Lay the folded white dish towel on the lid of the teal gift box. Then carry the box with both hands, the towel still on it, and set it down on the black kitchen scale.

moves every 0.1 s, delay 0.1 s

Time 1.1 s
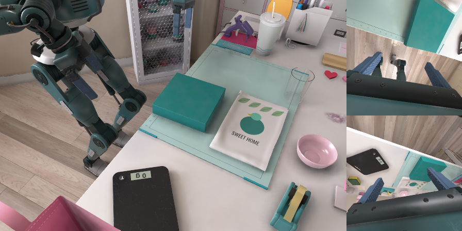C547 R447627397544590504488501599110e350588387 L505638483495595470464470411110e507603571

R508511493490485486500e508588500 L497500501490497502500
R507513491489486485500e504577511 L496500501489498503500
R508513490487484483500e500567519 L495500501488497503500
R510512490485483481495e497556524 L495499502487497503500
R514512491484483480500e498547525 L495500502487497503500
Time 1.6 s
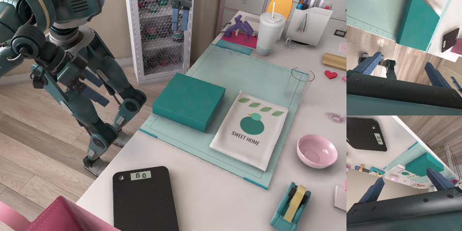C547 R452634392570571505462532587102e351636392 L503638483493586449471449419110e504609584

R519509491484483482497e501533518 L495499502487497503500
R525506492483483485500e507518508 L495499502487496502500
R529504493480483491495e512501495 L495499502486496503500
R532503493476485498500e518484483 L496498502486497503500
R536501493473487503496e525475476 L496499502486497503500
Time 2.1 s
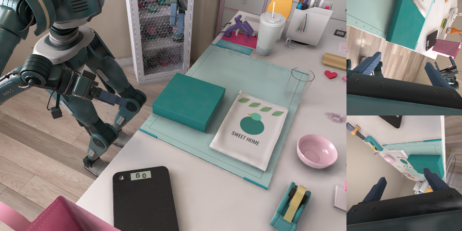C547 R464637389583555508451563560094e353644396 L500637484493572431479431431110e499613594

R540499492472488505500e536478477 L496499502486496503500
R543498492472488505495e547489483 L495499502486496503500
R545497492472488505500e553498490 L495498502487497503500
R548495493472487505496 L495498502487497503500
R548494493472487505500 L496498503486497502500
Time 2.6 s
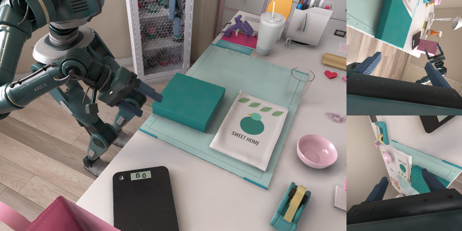C547 R490636386578563496437578504081e380637387 L497636485496550413487414451110e491618607

R548495493473487506500 L496498503486497502500
R548496493474487507500 L496498503487497503500
R547496493474487509500 L496498502488497503500
R547495493474486510500 L496498503488497503500
R547495493475486510500 L495499503489497502500
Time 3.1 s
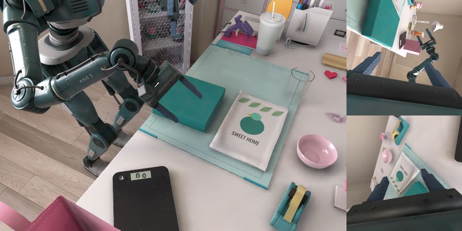C547 R513633383573567484434562458081e403633389 L496635486499530405493405470110e485619613

R547495493475486510500 L495499503489497502500
R547495493475486510500 L495498503489498503500
R546494493475486510500 L496498503489498503500
R542495493478488509500 L497499502490497502500
R535495494481490508500 L497499502491497501500
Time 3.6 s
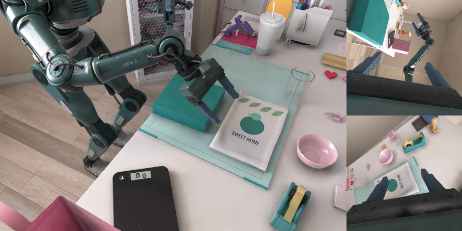C547 R538631381567569472443523421081e427620398 L494634488504510401499401490110e480623616

R527496495485492506500 L498499502493498501500
R519496496489494504500 L499499502495499501500
R512498496493496503500 L500500501497499501500
R505499497 L500500501
R501500499499500500500
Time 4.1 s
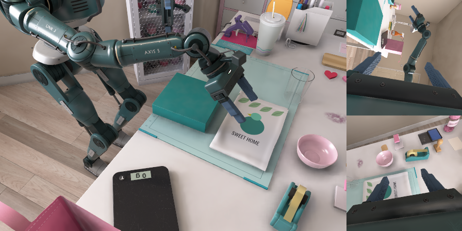C547 R550629379565567465453500412081e441610410 L493634489507500400500400500110e473635617

hold
hold
R500501499 L500501500
R500505500e500505500 L500505500e500504500
R500510500e500511500 L500511500e500510500
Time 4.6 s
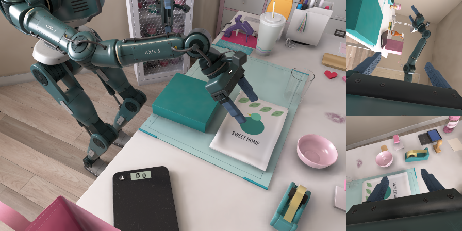C547 R550629379565567464452500412081e441610410 L493634489507500400500400500110e473636617

R500517500e500517500 L500517500e501516500
R500521500e500521500 L501521500e500521500
R500525500e499524499 L500525500e498526499
R500528500e499525499 L500528500e496529499
R500525500e500524500 L500525500e498526500
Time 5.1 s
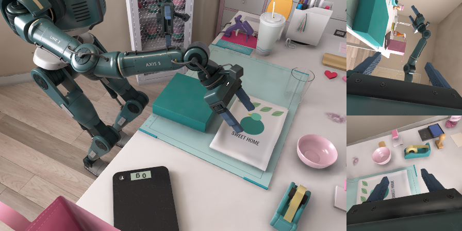C547 R550640379565567465452500412081e441620410 L493645489507500400500400500110e472645617

R500524500e500524500 L500524500e499524500
R500522500e500522500 L500522500e500522500
R500521500e500521500 L500521500e501520500
R500520500e500521500 L500520500e501520500
R500520500e500521500 L500521500e500521500
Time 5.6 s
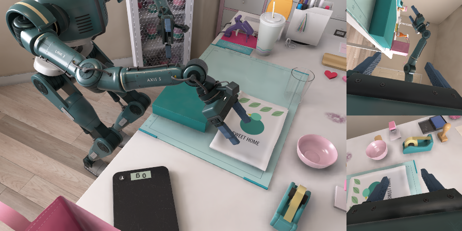C547 R550652379565567465452500412081e441632410 L493657489507500400500400500110e472658617

R500522500e500521500 L500521500e499522500
R500520500e500520500 L500520500e500520500
R500520500e500520500 L500519500e501519500
R500520500e500521500 L500521500e500521500
R500521500e500521500 L500521500e500520500
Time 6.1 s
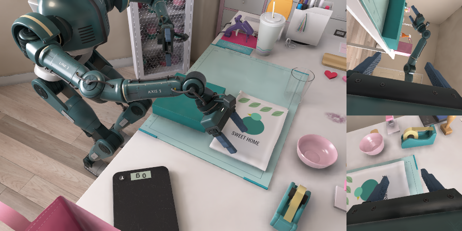C547 R550665379565567465452500412081e441645410 L493669489507500400500400500110e472671617

R500519500e500520500 L500519500e500519500
R500519500e500519500 L500519500e500519500
R500520500e500520500 L500520500e500520500
R500518500e500519500 L500518500e502517501
R500512500e501515500 L500512500e505511501
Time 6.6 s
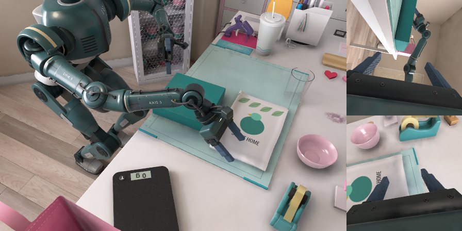C547 R550674379565567465452500412081e441654410 L493679489507500400500400500110e472680617

R500506500e501509500 L500506500e504505501
Le501501501
hold
L500501500
hold
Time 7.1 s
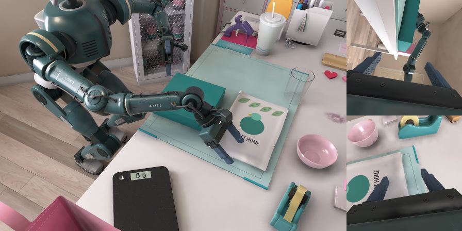C547 R550676379565567465452500412081e441658410 L493681489507500400500400500110e473682617

hold
R503503502
R507507506
R508509507
R506510505
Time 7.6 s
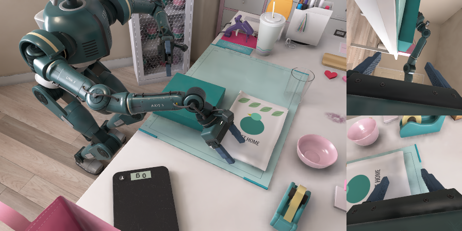C547 R552678381565567465452500412081e442658412 L493681489507500400500400500110e473683617

R503509502
R501507501
R500504500
R500503500
R500503500
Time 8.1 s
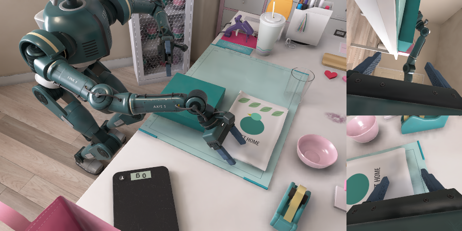C547 R553682382565567465452500412081e444659414 L493681489507500400500400500110e473683617

R500504500500500500488
hold
R499503499
hold
R499504499500500500488
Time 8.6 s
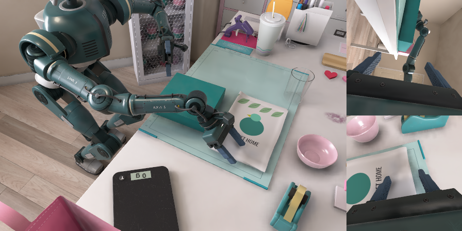C547 R553682382566567465452500412069e443660413 L493681489507500400500400500110e473683617

hold
R499503498500500501486
hold
R499504499500500501496
R499504499
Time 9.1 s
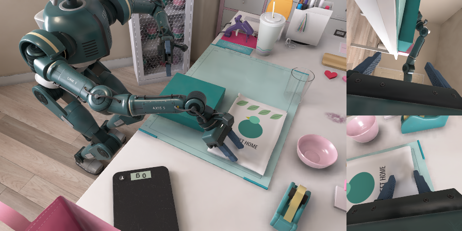C547 R553682382566566465453501412044e443660413 L493681489507500400500400500110e473683617

R499504499499500501490
R499505499
hold
hold
R499506498500501502488
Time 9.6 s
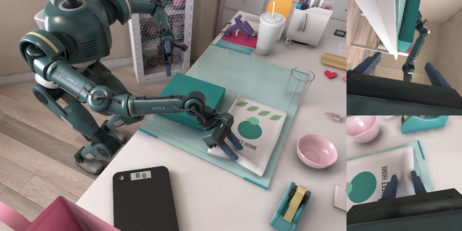C547 R553682382567566465453500412035e443660413 L493681489507500400500400500110e473683617

hold
R499506498500500501500
hold
R499506498500500501489
R499506499
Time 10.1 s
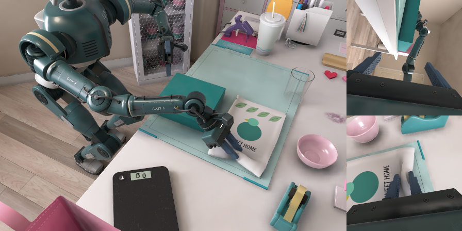C547 R553682382567566465453501412015e443660413 L493681489507500400500400500110e473683617

R499506499500501502495
R499506499
R499506499501500502493
R499506499501500501493
R499506500500500501494
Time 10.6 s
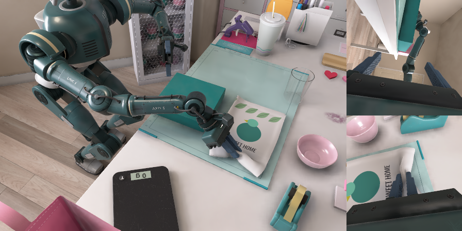C547 R553682381566566465453501412012e443660413 L493681489507500400500400500110e473683617

R499506500500500501494
R499506500500500502494
hold
hold
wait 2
R502493505501500501500
